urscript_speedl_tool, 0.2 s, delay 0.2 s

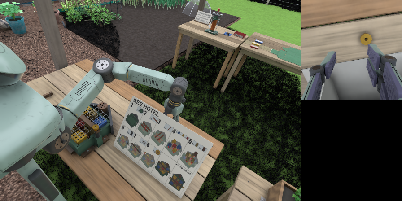R 173 706 597, -1 100 0, 67 1 -74, 52. Base. Camera 821, 7 68 73, 99 -10 0

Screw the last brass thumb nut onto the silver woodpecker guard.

speedl(in_tool([0.005, 0.019, 0.059, 0.01, 0.01, -0.07]), a=5)
rq_move(144)
set_base([0.000, 0.000, 0.00])
